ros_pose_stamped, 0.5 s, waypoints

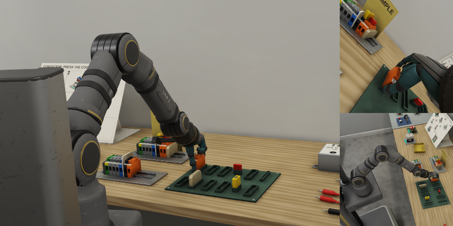R 625 -138 38, 27 -7 -96, 93 -25 28, 37, tips 13 4 105, 13 71 105, 5 37 60. Base. Camera -842 -444 555, 94 25 -24, 24 -97 -7
pose: {position: {x: 0.6251, y: -0.1379, z: 0.0384}, orientation: {x: 0.785, y: 0.603, z: 0.086, w: 0.113}}
gripper: {position: 0.0372}
thumb: {thumb_x: 0.0129, thumb_y: 0.0041, thumb_z: 0.1046}
index: {index_x: 0.0130, index_y: 0.0712, index_z: 0.1054}
middle: {middle_x: 0.0054, middle_y: 0.0365, middle_z: 0.0598}
base: {forward: 0.0000, left: 0.0000, turn_left: 0.000}

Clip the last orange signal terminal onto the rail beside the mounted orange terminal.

pose: {position: {x: 0.5988, y: -0.0654, z: 0.0653}, orientation: {x: 0.786, y: 0.604, z: 0.083, w: 0.104}}
gripper: {position: 0.0222}
thumb: {thumb_x: 0.0138, thumb_y: 0.0251, thumb_z: 0.1026}
index: {index_x: 0.0139, index_y: 0.0512, index_z: 0.1024}
middle: {middle_x: 0.0054, middle_y: 0.0366, middle_z: 0.0553}
base: {forward: 0.0000, left: 0.0001, turn_left: 0.000}
